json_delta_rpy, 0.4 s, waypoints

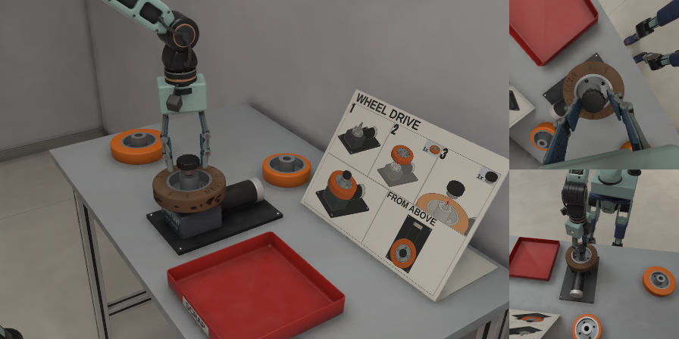R 558 -19 173, 1 0 -100, -98 22 -1, 59. Base. Camera 236 -1091 779, 36 79 -49, 91 -41 0

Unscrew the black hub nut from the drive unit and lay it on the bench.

{"arm": {"position": {"x": 0.5, "y": 1.1, "z": 0.2}, "rotation": {"roll": 0.1, "pitch": 0.3, "yaw": -48.9}}}
